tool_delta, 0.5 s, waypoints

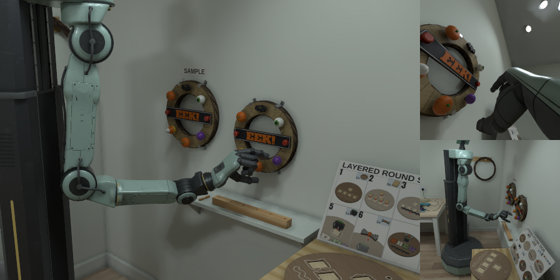R 170 388 1302, 95 21 22, 26 -94 -24, 53, tips 20 8 149, 19 107 150, 8 53 90, -14 48 80. Camera 566, 0 22 98, 100 -1 0

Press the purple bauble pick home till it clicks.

R492509483500500500529t500479499i500518498m500499501r500500500
